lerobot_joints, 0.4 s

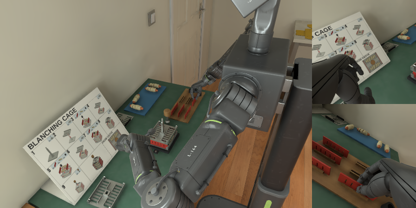R joints 92 88 -147 114 -13 -14 113, 354 -360 40, 0 26 -97, 100 0 0, 0, tips 13 33 105, 20 46 105, 5 46 105, -9 34 56, -18 33 50. L joints 29 71 -59 123 34 -32 62, 448 202 132, 7 -36 -93, -97 18 -14, 19, tips 14 -18 91, 14 -61 92, 5 -37 62, -8 -34 55, -18 -33 50. Torso joints 849. Base. Camera 15 759 855, 38 -71 -59, -90 -44 -5
{"right_j1.pos": 92.3, "right_j2.pos": 87.7, "right_j3.pos": -147.1, "right_j4.pos": 114.2, "right_j5.pos": -12.8, "right_j6.pos": -14.1, "right_j7.pos": 112.9, "right_grip.pos": 0, "right_thumb_x.pos": 12.6, "right_thumb_y.pos": 33.3, "right_thumb_z.pos": 104.9, "right_index_x.pos": 20.5, "right_index_y.pos": 46.0, "right_index_z.pos": 105.4, "right_middle_x.pos": 5.4, "right_middle_y.pos": 46.4, "right_middle_z.pos": 105.4, "right_ring_x.pos": -8.6, "right_ring_y.pos": 33.8, "right_ring_z.pos": 55.7, "right_little_x.pos": -18.1, "right_little_y.pos": 32.7, "right_little_z.pos": 49.8, "left_j1.pos": 29.3, "left_j2.pos": 71.3, "left_j3.pos": -58.9, "left_j4.pos": 122.9, "left_j5.pos": 33.8, "left_j6.pos": -32.0, "left_j7.pos": 62.1, "left_grip.pos": 23, "left_thumb_x.pos": 13.7, "left_thumb_y.pos": -17.5, "left_thumb_z.pos": 90.8, "left_index_x.pos": 14.2, "left_index_y.pos": -60.9, "left_index_z.pos": 91.9, "left_middle_x.pos": 5.1, "left_middle_y.pos": -36.8, "left_middle_z.pos": 62.4, "left_ring_x.pos": -8.0, "left_ring_y.pos": -34.3, "left_ring_z.pos": 55.3, "left_little_x.pos": -18.0, "left_little_y.pos": -33.1, "left_little_z.pos": 49.8, "t1.pos": 848.7, "forward.pos": 0.0, "left.pos": 0.0, "turn_left.pos": 0.0}

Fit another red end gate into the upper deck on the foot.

{"right_j1.pos": 89.3, "right_j2.pos": 92.2, "right_j3.pos": -130.3, "right_j4.pos": 121.9, "right_j5.pos": 58.4, "right_j6.pos": -16.6, "right_j7.pos": 32.8, "right_grip.pos": 0, "right_thumb_x.pos": 13.6, "right_thumb_y.pos": 42.9, "right_thumb_z.pos": 102.5, "right_index_x.pos": 20.1, "right_index_y.pos": 44.3, "right_index_z.pos": 104.9, "right_middle_x.pos": 5.3, "right_middle_y.pos": 43.1, "right_middle_z.pos": 103.9, "right_ring_x.pos": -8.6, "right_ring_y.pos": 33.8, "right_ring_z.pos": 52.4, "right_little_x.pos": -17.1, "right_little_y.pos": 32.7, "right_little_z.pos": 47.3, "left_j1.pos": 29.4, "left_j2.pos": 71.3, "left_j3.pos": -58.9, "left_j4.pos": 122.8, "left_j5.pos": 33.9, "left_j6.pos": -32.0, "left_j7.pos": 62.0, "left_grip.pos": 23, "left_thumb_x.pos": 13.6, "left_thumb_y.pos": -17.6, "left_thumb_z.pos": 90.8, "left_index_x.pos": 14.1, "left_index_y.pos": -60.9, "left_index_z.pos": 92.0, "left_middle_x.pos": 5.1, "left_middle_y.pos": -36.8, "left_middle_z.pos": 62.5, "left_ring_x.pos": -8.1, "left_ring_y.pos": -34.4, "left_ring_z.pos": 55.3, "left_little_x.pos": -18.1, "left_little_y.pos": -33.2, "left_little_z.pos": 49.3, "t1.pos": 848.7, "forward.pos": -0.1, "left.pos": 0.1, "turn_left.pos": 0.0}
